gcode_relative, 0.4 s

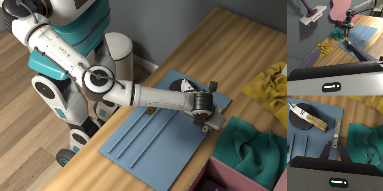R 628 -86 37, 5 37 -93, 99 -13 0, 34. L 438 252 387, 62 -51 -60, -73 -65 -21, 128. Camera 728 -759 1041, -29 54 -79, 89 46 0

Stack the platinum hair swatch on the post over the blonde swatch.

T1 G91 G1 X0.1 Y0.3 Z-9.5
